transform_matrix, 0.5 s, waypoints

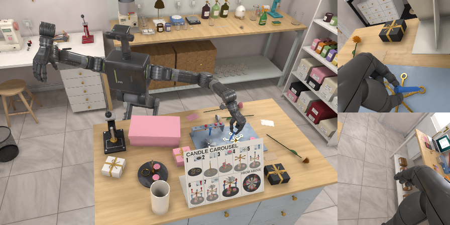R 480 -247 454, 0 0 -100, 100 0 0, 96, tips 15 -12 123, 21 106 124, 4 106 125, -13 107 122, -28 104 102. L 336 776 107, 20 -7 -98, -46 -89 -3, 5, tips 15 -30 124, 17 -56 126, 7 -44 65, -9 -41 57, -21 -41 52. Base. Camera 1431 575 1186, -73 -14 -67, -21 98 2
right matrix: 0.001 1.000 0.002 0.480 1.000 -0.001 -0.001 -0.247 -0.001 0.002 -1.000 0.454; gripper: 0.096; thumb: 0.015 -0.012 0.123; index: 0.021 0.106 0.124; middle: 0.004 0.106 0.125; ring: -0.013 0.107 0.122; little: -0.028 0.104 0.102
left matrix: 0.864 -0.464 0.196 0.336 -0.461 -0.885 -0.068 0.776 0.205 -0.031 -0.978 0.107; gripper: 0.005; thumb: 0.015 -0.030 0.124; index: 0.017 -0.056 0.126; middle: 0.007 -0.044 0.065; ring: -0.009 -0.041 0.057; little: -0.021 -0.041 0.052
base: 0.000 0.000 0.000

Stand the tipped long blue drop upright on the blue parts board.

right matrix: 0.000 1.000 0.003 0.480 1.000 0.000 0.000 -0.248 0.000 0.003 -1.000 0.454
left matrix: 0.750 -0.660 -0.036 0.352 -0.658 -0.751 0.055 0.692 -0.063 -0.018 -0.998 0.128; gripper: 0.000; thumb: 0.017 -0.045 0.120; index: 0.019 -0.042 0.120; middle: 0.007 -0.045 0.063; ring: -0.010 -0.043 0.056
